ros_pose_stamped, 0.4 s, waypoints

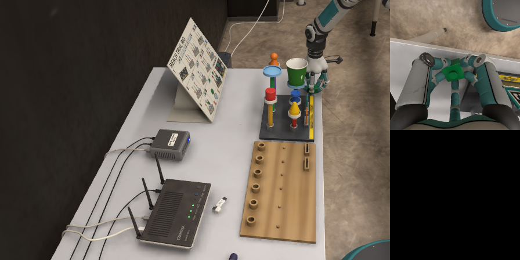R 415 -493 27, 0 0 -100, 70 72 0, 39, tips 0 -27 145, 26 -8 145, 17 21 145, -16 23 146, -29 -9 146. Base. Camera 464 1168 1087, 22 -76 -61, -97 -20 -10
pose: {position: {x: 0.4145, y: -0.4926, z: 0.0266}, orientation: {x: -0.375, y: -0.927, z: -0.002, w: 0.000}}
gripper: {position: 0.0390}
thumb: {thumb_x: 0.0000, thumb_y: -0.0273, thumb_z: 0.1451}
index: {index_x: 0.0260, index_y: -0.0078, index_z: 0.1453}
middle: {middle_x: 0.0169, middle_y: 0.0214, middle_z: 0.1448}
ring: {ring_x: -0.0164, ring_y: 0.0227, ring_z: 0.1455}
little: {little_x: -0.0285, little_y: -0.0092, little_z: 0.1462}
base: {forward: 0.0000, left: 0.0000, turn_left: 0.000}

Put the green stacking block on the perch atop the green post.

pose: {position: {x: 0.4100, y: -0.4884, z: 0.0884}, orientation: {x: -0.375, y: -0.927, z: -0.002, w: 0.000}}
gripper: {position: 0.0208}
thumb: {thumb_x: 0.0000, thumb_y: -0.0050, thumb_z: 0.1329}
index: {index_x: -0.0040, index_y: -0.0029, index_z: 0.1283}
middle: {middle_x: -0.0027, middle_y: 0.0025, middle_z: 0.1297}
ring: {ring_x: 0.0029, ring_y: -0.0045, ring_z: 0.1253}
little: {little_x: 0.0055, little_y: 0.0019, little_z: 0.1241}
